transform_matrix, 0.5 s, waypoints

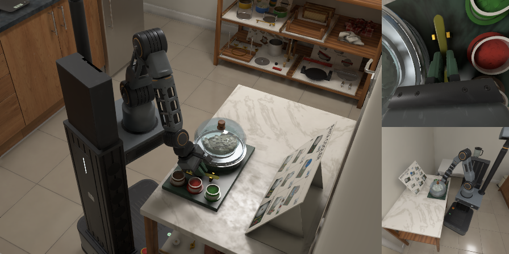R 60 -380 43, 35 -37 -86, -91 -36 -21, 9. Base. Camera -742 -1157 1222, 52 55 -65, 74 -68 2
matrix: 0.231 -0.909 0.347 0.060 -0.858 -0.359 -0.368 -0.380 0.459 -0.212 -0.863 0.043; gripper: 0.009
base: 0.000 0.000 0.000

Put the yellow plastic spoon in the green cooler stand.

matrix: 0.231 -0.909 0.347 0.060 -0.857 -0.359 -0.370 -0.381 0.461 -0.212 -0.862 0.043; gripper: 0.020
base: 0.001 0.000 0.001
